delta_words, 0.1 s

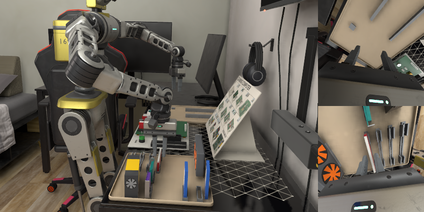R 11 417 966, 0 100 0, -100 0 7, 20. L 108 317 1655, 0 100 0, 40 0 -92, 62. Base. Camera 1228, 1 25 97, 100 -2 0

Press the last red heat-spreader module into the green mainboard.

R down 12 tipaway 0 L right 0 B500500500
